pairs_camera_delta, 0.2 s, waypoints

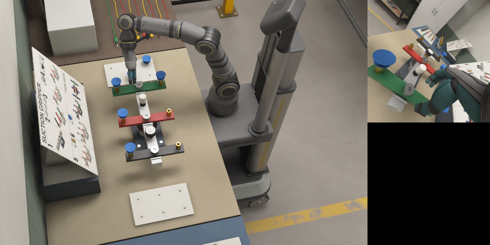R -204 -187 1944, -5 57 82, 6 82 -57, 50, tips 12 8 104, 20 70 105, 5 71 105. Base. Camera 2491, 5 -57 -82

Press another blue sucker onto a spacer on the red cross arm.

position x=-9 y=-41 z=+58 rotation rx=+0.5 ry=-1.2 rz=-2.3 grip=+1 thumb thumb_x=+0 thumb_y=+0 thumb_z=+0 index index_x=+0 index_y=+0 index_z=+0 middle middle_x=+0 middle_y=+0 middle_z=+0 | base forward=+0 left=+0 turn_left=+0.0
